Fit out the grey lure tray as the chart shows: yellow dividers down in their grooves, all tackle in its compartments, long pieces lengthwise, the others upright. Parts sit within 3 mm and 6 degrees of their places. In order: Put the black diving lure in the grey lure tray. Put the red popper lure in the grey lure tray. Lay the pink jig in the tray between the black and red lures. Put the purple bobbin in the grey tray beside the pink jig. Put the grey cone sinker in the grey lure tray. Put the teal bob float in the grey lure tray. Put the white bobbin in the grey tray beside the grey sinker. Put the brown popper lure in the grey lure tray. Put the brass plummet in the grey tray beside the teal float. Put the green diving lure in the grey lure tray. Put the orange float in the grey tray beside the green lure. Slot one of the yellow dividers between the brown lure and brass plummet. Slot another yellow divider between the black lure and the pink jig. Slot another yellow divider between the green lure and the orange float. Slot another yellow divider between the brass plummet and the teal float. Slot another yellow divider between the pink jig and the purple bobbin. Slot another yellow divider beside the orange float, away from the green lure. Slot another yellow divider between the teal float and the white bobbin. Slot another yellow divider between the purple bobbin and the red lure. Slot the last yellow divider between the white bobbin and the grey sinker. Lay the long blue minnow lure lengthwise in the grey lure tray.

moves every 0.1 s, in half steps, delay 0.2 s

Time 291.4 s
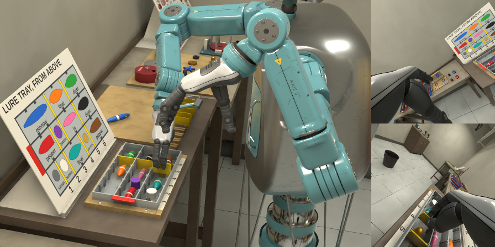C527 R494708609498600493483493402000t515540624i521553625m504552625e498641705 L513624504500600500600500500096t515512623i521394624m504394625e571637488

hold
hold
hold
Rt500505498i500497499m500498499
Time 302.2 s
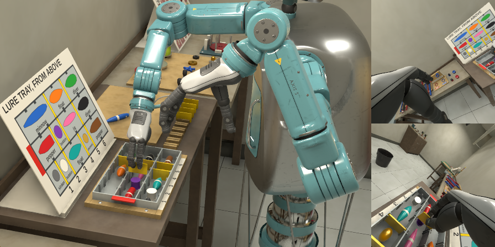C527 R478705602496599490482490402000t515540624i521553625m504553625e495636698 L513624504500600500600500500096t515512623i521394624m504394625e571637488

hold
R500500500
hold
hold
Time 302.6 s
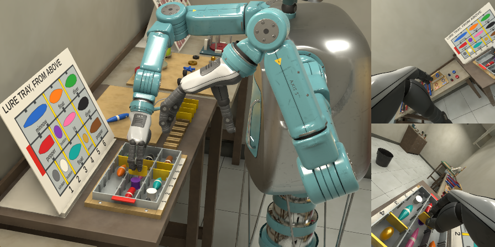C527 R478706602497599490482490402000t515540624i521553625m504553625e496637698 L513624504500600500600500500096t515512623i521394624m504394625e571637488

R500510500
R500520500
R500522500
R500518500
R500510500
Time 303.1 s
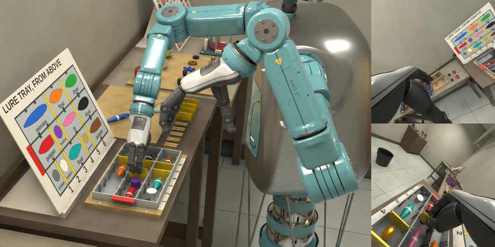C527 R478709602496599490482490402000t515540624i521553625m504553625e496639698 L513624504500600500600500500096t515512623i521394624m504394625e571637488

hold
hold
Rt500507498i499496499m500497499
Rt500502499i500498499m500499499
Rt500499500i500501500m500501500
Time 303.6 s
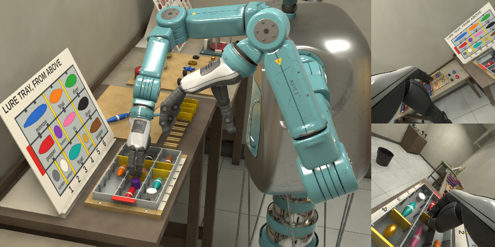C527 R478711602496599490482490402000t515540624i521553625m504553625e496640697 L513624504500600500600500500096t515512623i521394624m504394625e571637488

Rt500499500m500502500
Rt500499500i500502500m500502500
Rt500498500i500503500m500503500
Rt500496500i500504500m500504500
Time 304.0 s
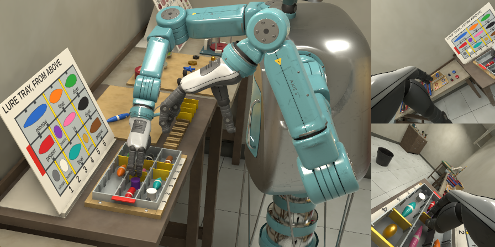C527 R478711602496599490482490402001t515538624i521554625m504554625e496640697 L513624504500600500600500500096t515512623i521394624m504394625e571637488

Rt500497500m500504500
Rt500497500i500503500m500503500
hold
R500498500m500501500
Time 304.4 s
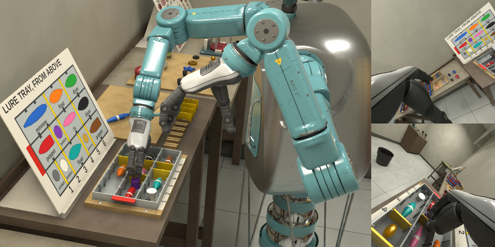C527 R478711602496599490482490402007t515536624i521558625m504558625e496640697 L513624504500600500600500500096t515512623i521394624m504394625e571637488

R501486502
R502478504e498480505
R504488516
R508504525i500501500
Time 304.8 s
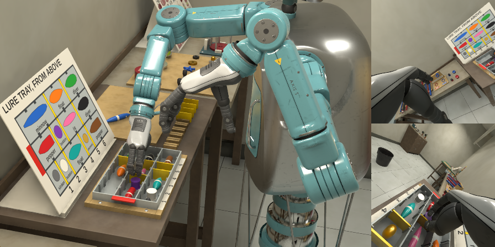C527 R478709602496599490482489402011t515534624i521560625m504560625e496640697 L513624504500600500600500500096t515512623i521394624m504394625e571637488

R506512519
R503512507
R502508499
hold
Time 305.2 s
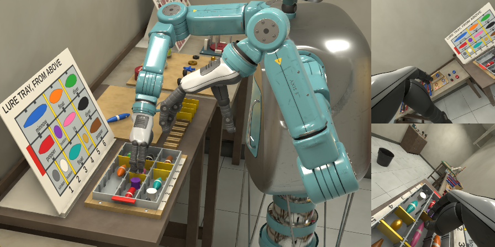C527 R480709606496599490482490402011t515534624i521561625m504560625e496638701 L513624504500600500600500500096t515512623i521394624m504394625e571637488

R500504500
Ri500500501
R500502500t500498500i500502501m500502500
R502492504
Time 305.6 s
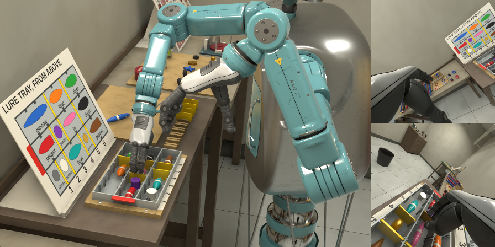C527 R480710606496599490482489402011t515534624i521560625m504560625e496639701 L513624504500600500600500500096t515512623i521394624m504394625e571637488

R505480511m500501500
R511476537
R520480565
R527488586e529480581
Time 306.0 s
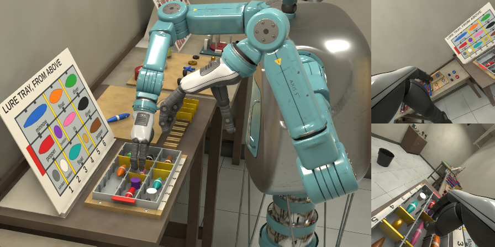C527 R480707608496599490482489402015t515532624i521562626m504562625e497638702 L513624504500600500600500500096t515512623i521394624m504394625e571637488

R529496596502502499500e538480586
R530498600
R533500601
R531502602
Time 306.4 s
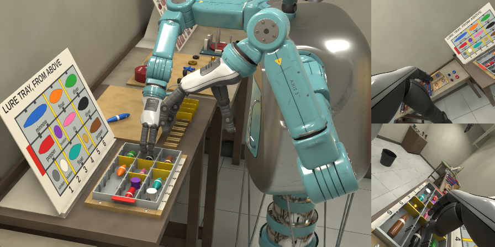C527 R486705626496599490481490402015t515532624i521562626m504562625e503634718 L513624504500600500600500500096t515512623i521394624m504394625e571637488

R530502600501500497500
R530502600501502497500
R530500600
R531502602
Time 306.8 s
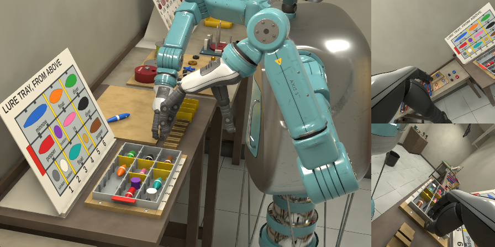C527 R493705648497599490480490402015t515532624i521562626m504562625e516631737 L513624504500600500600500500096t515512623i521394624m504394625e571637488

R530502600501500497500
R530502600503500497500
R531502602
R531502602502502499500
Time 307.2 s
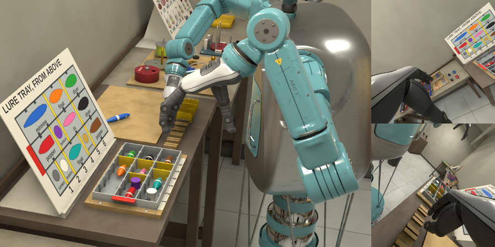C527 R499705669497599490479490403015t515532624i521562626m504562625e536630751 L513624504500600500600500500096t515512623i521394624m504394625e571637488

R528500599
R523500582
R518502564501500497500
R511502543
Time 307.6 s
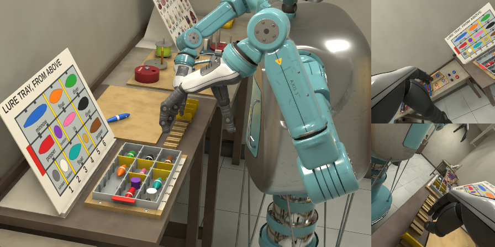C527 R506705690497600491478490403015t515532624i521562626m504562625e559630758 L513624504500600500600500500096t515512623i521394624m504394625e571637488

R509502527
hold
R500500504
hold
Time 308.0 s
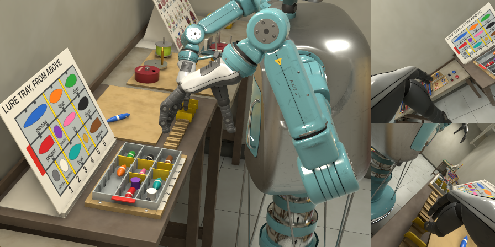C527 R508705698498600491478491403015t515532624i521562626m504562625e567630759 L513624504500600500600500500096t515512623i521394624m504394625e571637488

hold
hold
R499516498
R497530499502502499500t500502500i500498499m500498500
R496536500i500497499m500499500
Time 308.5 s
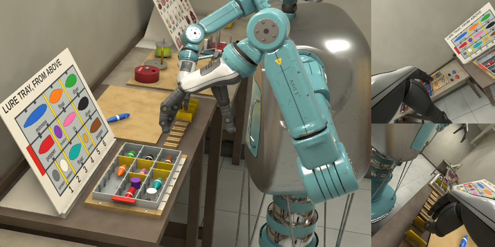C527 R508705698498600491478491403015t515532624i521562626m504562625e568630759 L513624504500600500600500500096t515512623i521394624m504394625e571637488

R498530501t501506499i500495499m500499500
R500518500t501500500i500501500
R500506500t500503499i500499499m500498499
Rt500498501i500501501m500499500
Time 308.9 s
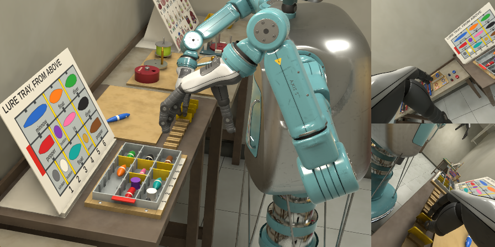C527 R508711698498600492477492403010t515534624i521559625m504561625e564631758 L513624504500600500600500500096t515512623i521394624m504394625e571637488

Rt500501500i500499500
Rt500499501i500501501m500499501
Rt500504500i500496500m500496500
Rm500495500
Rt500504500i500495500m500495500
